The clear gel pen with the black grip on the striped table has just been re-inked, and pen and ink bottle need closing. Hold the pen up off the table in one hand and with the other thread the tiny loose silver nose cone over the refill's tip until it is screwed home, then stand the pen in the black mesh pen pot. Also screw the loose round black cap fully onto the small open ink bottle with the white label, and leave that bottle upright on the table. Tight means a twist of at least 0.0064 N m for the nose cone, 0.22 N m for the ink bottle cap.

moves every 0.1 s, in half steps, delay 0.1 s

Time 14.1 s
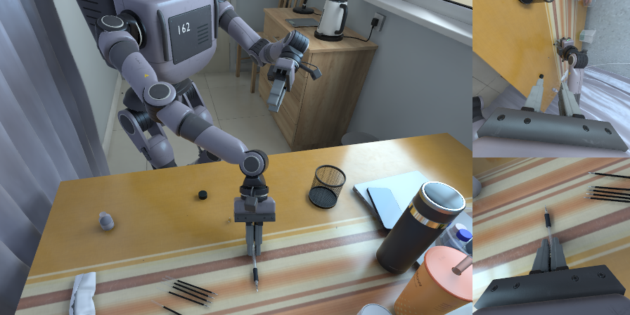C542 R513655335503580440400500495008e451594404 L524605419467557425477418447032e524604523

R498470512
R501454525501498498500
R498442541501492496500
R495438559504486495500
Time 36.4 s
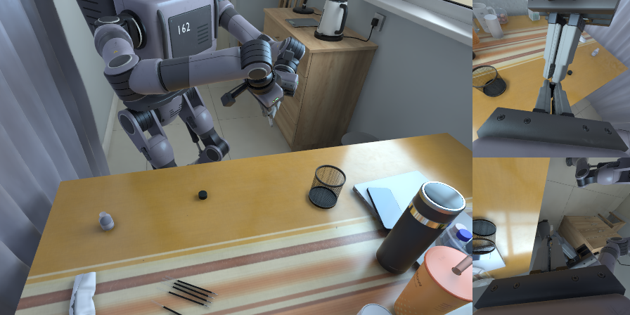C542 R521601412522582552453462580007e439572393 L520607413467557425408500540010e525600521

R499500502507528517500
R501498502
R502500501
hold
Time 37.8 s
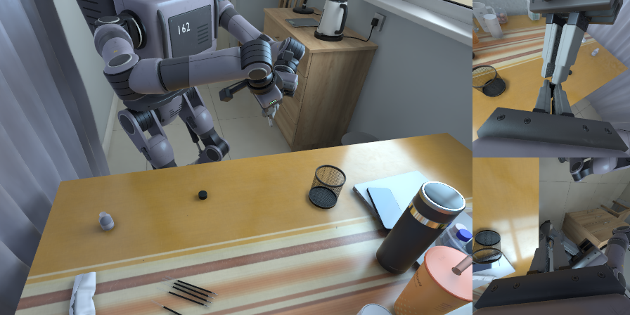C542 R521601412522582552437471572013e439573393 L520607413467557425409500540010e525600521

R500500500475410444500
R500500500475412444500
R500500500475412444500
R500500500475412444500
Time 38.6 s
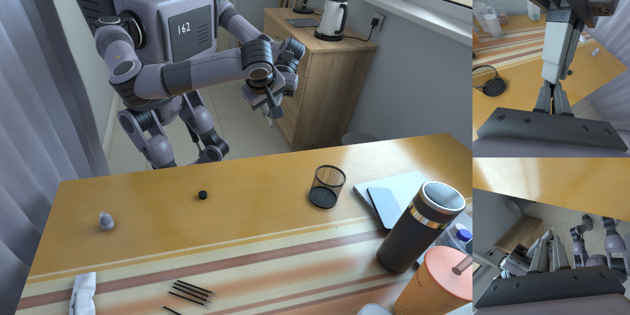C542 R521601412522582552430551449013e440576394 L520607413467557425409500540010e525600521

R500500500475412444500
R500500500475412444500
R500500500475410444500
R500500500475412444500
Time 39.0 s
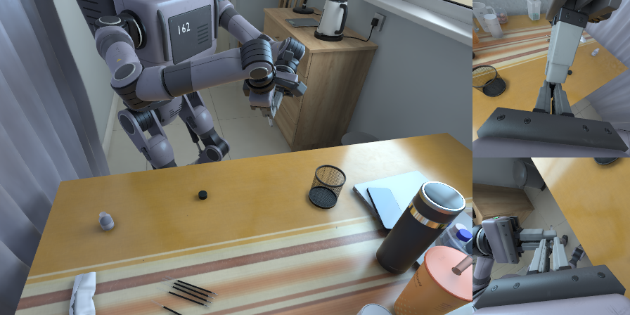C542 R521601412522583552503552415013e441578394 L520607413467557425409500540010e525600521

R500500500475412444500
R500500500475412444500
R500500500475412446500
R500500500475410444500
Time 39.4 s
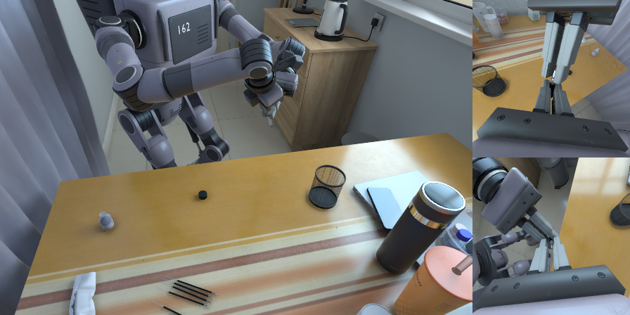C542 R521601412522583551573520435013e441579394 L520607413467557425409500540010e525600521

R500500500477412445500
R500500500475412444500
R500498500475412444500
R500498500475412444500
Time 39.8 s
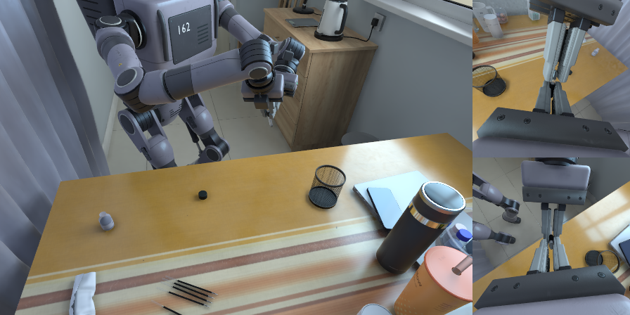C542 R521601412523583552597475497013e442581395 L520607413467557425409500540010e525600521

R500500500475410444500
R502500501475412444500
R502502501475412444500
R500500500475412444500
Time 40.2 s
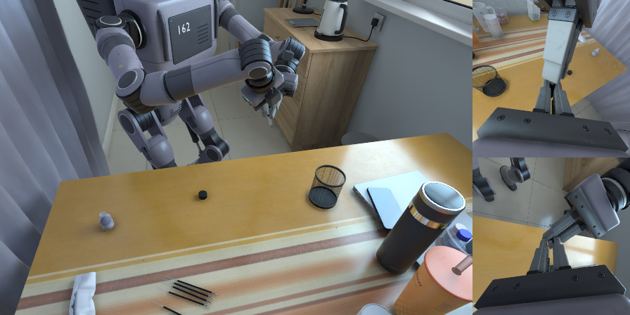C542 R521601412523582552558445560013e442582395 L520607413467557425409500540010e525600521

R500500500479432458500
R500500500491468481500
hold
R498500499500500500500
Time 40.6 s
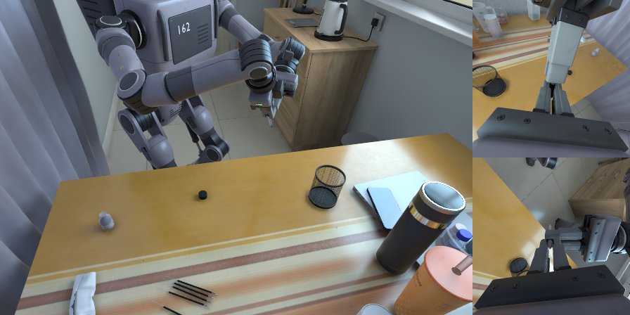C542 R521601412523582552515444581013e442582395 L520607413467557425409500540010e525600521

R500500500500500500487
hold
hold
hold
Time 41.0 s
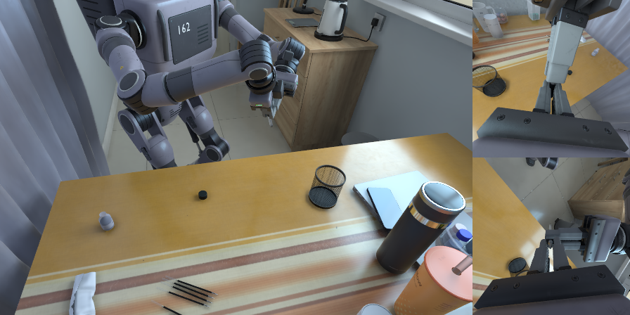C542 R521601412523582553515444581013e442582395 L520607413467557425409500540010e525600521

hold
hold
R499500502504520514500
R500500500514556536500
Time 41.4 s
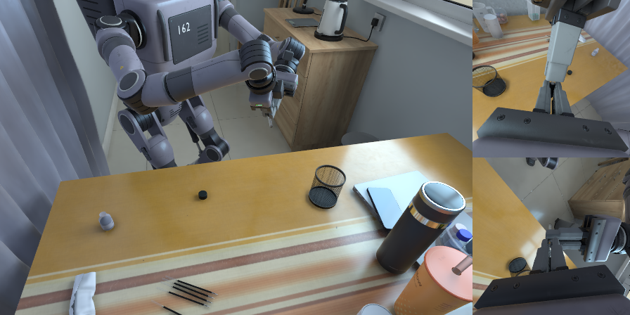C542 R521601412523582552523444579007e442582395 L520607413467557425409500541010e525600521

R500500500522582551500
R500500500525590556500
R499498502527588556500
R499498502527588554500
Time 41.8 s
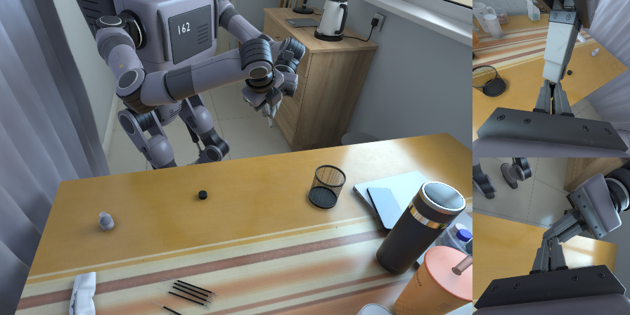C542 R521601412522583551583456534007e442581395 L520607413467557425409500540010e525600521

R499500502525590556500
R499500502525590556500
R499498502525588554500
R500498500527588554500
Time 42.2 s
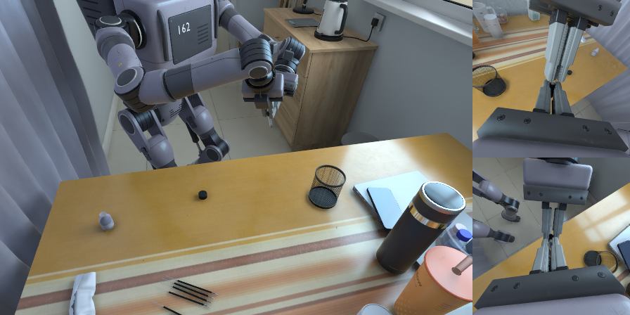C542 R521601412523583551594496465007e441580394 L520607413467557425409500540010e525600521

R502498501527590556500
R502500501525590556500
R499500502525588556500
R500498500525588554500
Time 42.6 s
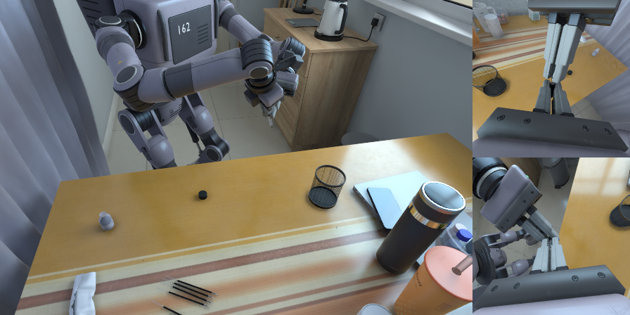C542 R521601412522583551544539419007e441579394 L520607413467557425408500540010e525600521

R500498500525590556500
R502500501525590556500
R502500501527590556500
R500500500527590556500
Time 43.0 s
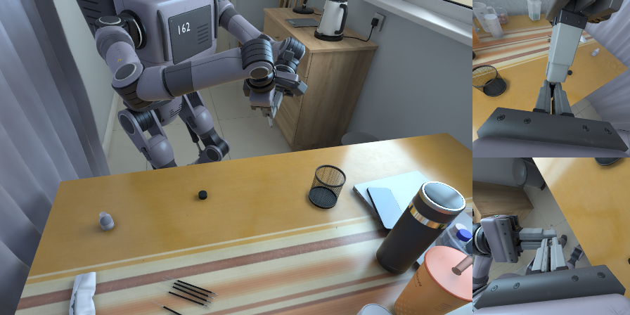C542 R521601412521583552465556425007e441577394 L520607413467557425408500540010e525600521

R500500500525590556500
R500500500523590555500
R502498501525590556500
R502500501525588554500
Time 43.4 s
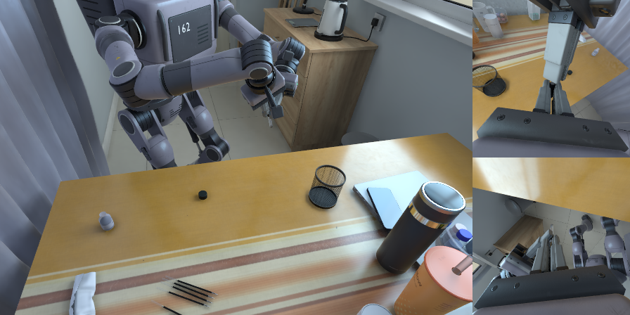C542 R521601413522582552409537480007e440576393 L520607413467557425409500540010e525600521

R502500501525590556500
R500500500525588556500
R500500500525590556500
R501500498525590556500
